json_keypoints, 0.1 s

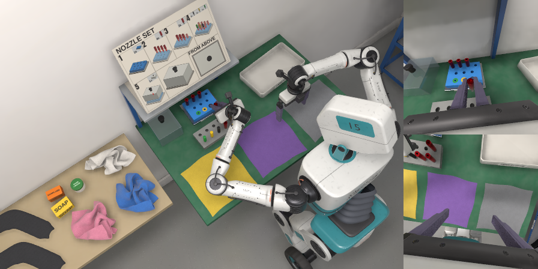R 371 -24 175, 0 0 -100, 0 -100 0, 128. L 635 198 106, 76 0 -65, 0 -100 0, 18. Base. Camera -244 720 1763, 42 -20 -88, -58 -81 -9
{"right": {"points": [371.1, -23.8, 294.9, 371.1, 50.2, 174.9, 371.1, -97.8, 174.8]}, "left": {"points": [543.5, 197.3, 183.7, 634.6, 178.9, 105.4, 634.5, 216.6, 105.6]}, "base": [0.0, 0.0, 0.000]}

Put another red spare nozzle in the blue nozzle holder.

{"right": {"points": [371.4, -23.9, 294.7, 371.4, 50.2, 174.7, 371.4, -97.8, 174.6]}, "left": {"points": [581.5, 188.6, 183.4, 673.1, 173.5, 105.9, 673.1, 204.6, 106.0]}}
